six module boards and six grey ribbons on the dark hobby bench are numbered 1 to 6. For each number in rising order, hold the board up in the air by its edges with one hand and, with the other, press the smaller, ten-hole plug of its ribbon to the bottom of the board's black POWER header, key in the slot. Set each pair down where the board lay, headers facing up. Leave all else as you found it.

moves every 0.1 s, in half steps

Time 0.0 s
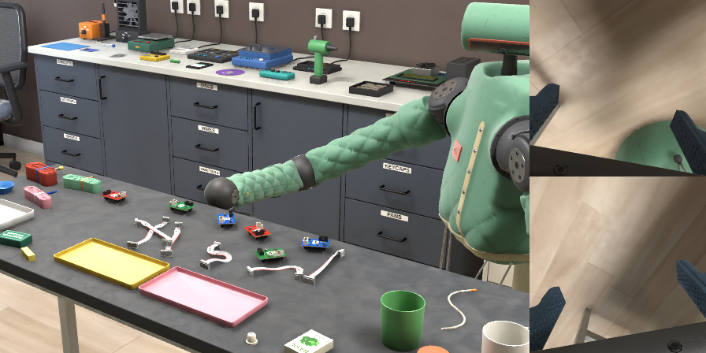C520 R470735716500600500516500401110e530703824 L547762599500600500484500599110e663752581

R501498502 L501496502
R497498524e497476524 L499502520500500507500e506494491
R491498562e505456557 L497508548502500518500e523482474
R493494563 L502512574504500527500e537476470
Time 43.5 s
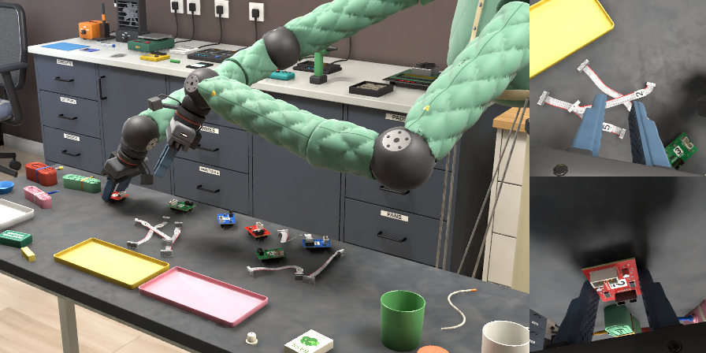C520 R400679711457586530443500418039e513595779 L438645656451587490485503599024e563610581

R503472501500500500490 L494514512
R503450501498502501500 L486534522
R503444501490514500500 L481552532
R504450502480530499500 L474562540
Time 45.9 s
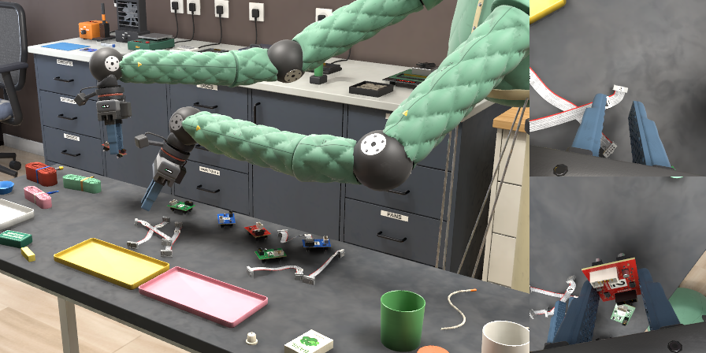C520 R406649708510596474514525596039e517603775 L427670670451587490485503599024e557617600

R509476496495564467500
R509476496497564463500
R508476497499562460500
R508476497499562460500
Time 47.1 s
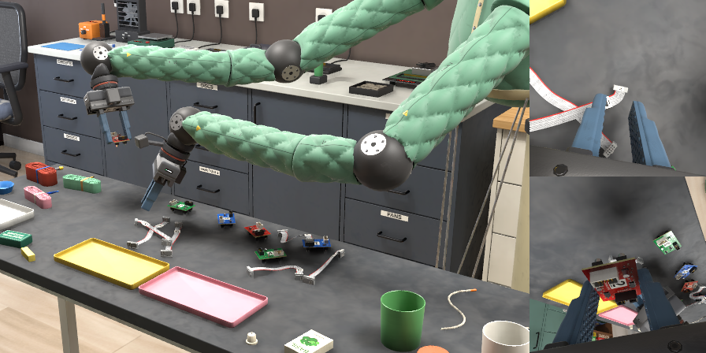C520 R408641707526586455586500551039e516602769 L427670670451587490485503599024e557617600

hold
R504494499
R506492501
hold
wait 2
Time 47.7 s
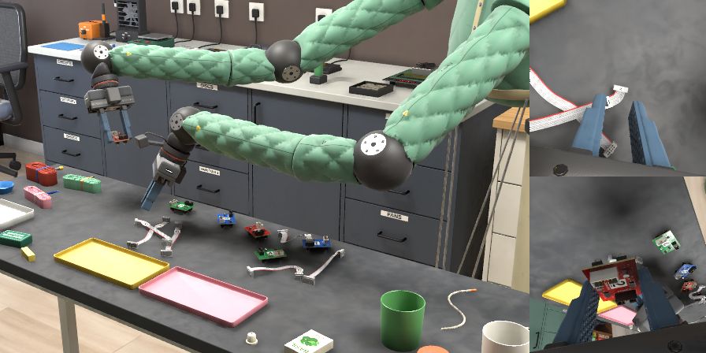C520 R408640707526586455586500551039e516602769 L427670670451587490485503599024e557617600

L492512498500498500500
L479530498500496500500
L474538498498496501500
L477532499499496503500
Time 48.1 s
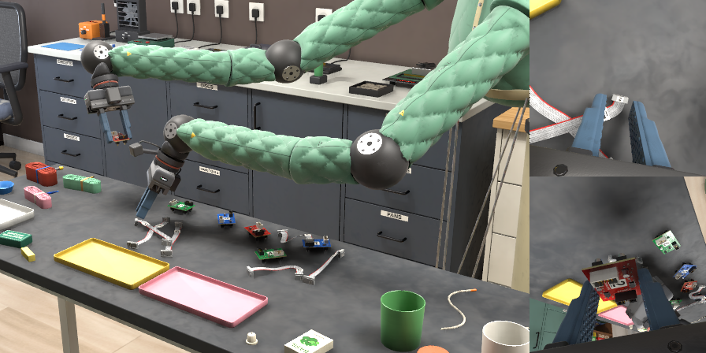C520 R408641707526586455586500551039e516602769 L423676669451587489483503599024e555618605

L488518501
L499504498500498500476
hold
hold
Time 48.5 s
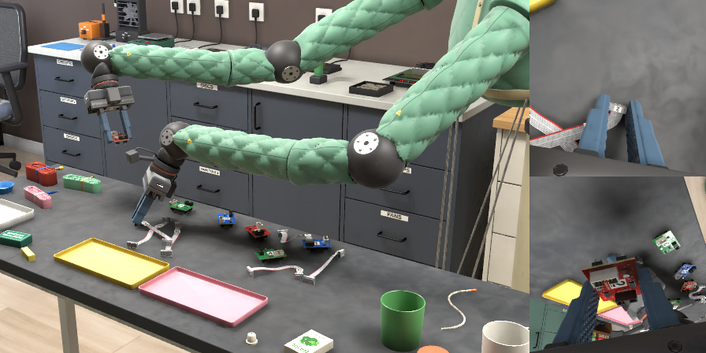C520 R408640707526586455586500551039e516602769 L421679669451586488481503598017e555618607

hold
L503494498
L507474493
L513452484
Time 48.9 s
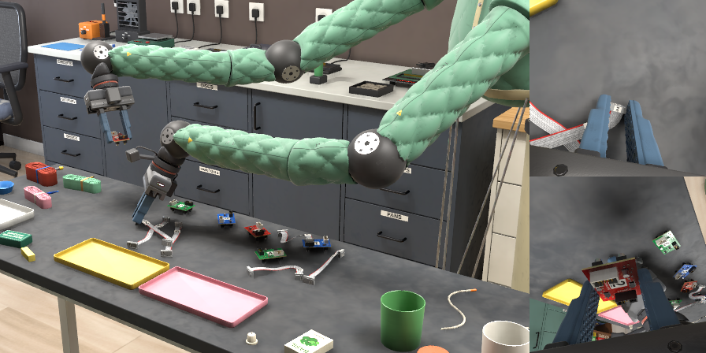C520 R408641707526586455586500551039e516602769 L422678669451586488481503598016e555618606

L515434475e495478475
L517426471e494476470
L518422470e497476471
L520422472e498478472
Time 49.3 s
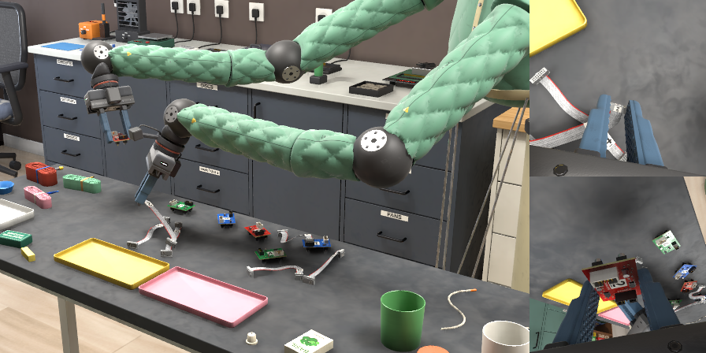C520 R408640707526586455586500551039e516602769 L426662663451586488482503598016e556614596

L518424473e496478476
L518424473e496476476
L515426475500502500500e492474478
L513428487499508498500
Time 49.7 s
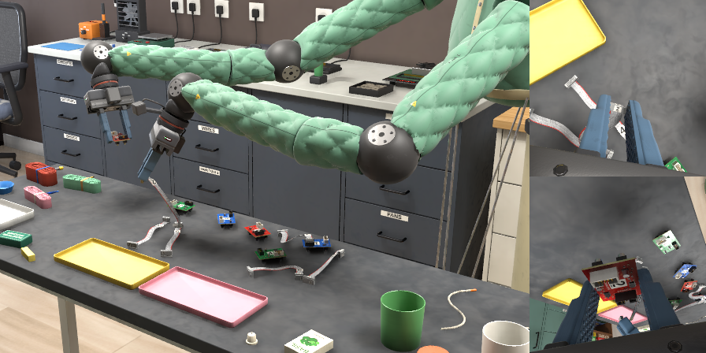C520 R408640707526586455586500551039e516602769 L429646657451586488482503598016e557608588

L500442517497526492500
L483458553495546486500
L474468579495560482500
L469474589495566482500
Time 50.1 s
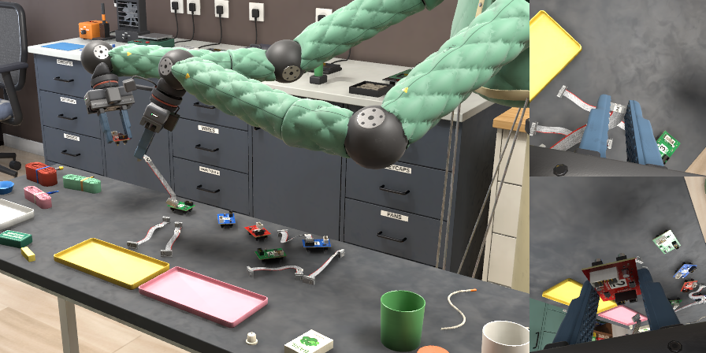C520 R408640706526586456586500551039e516602769 L426636666457591500514506599016e550600590

L468476595497570485500
L470474594500570490500
L470472591504572492500
L470472591505572494500
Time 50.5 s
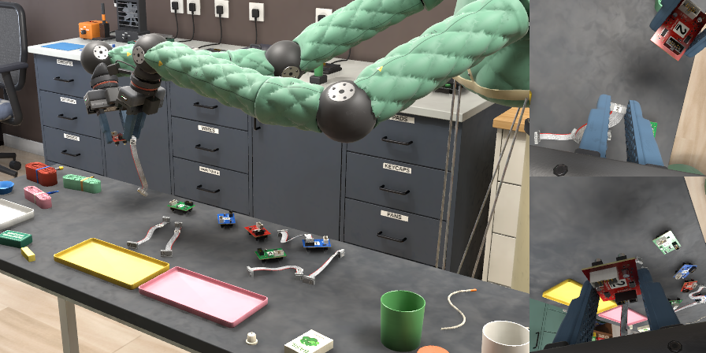C520 R408640707526586456586500551039e516602769 L418631687472594519564503577016e538592604

L474480579505560497500
L480492560503542498500
R503496498 L487502538500522500500e474478564
L491510523
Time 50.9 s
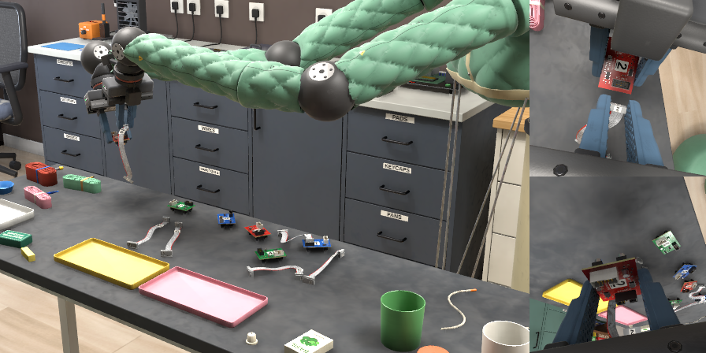C520 R408641707526586455586500551039e516602769 L413630701483594529586500551016e531586618

L494508512
L495508511
L498504508
L501500504
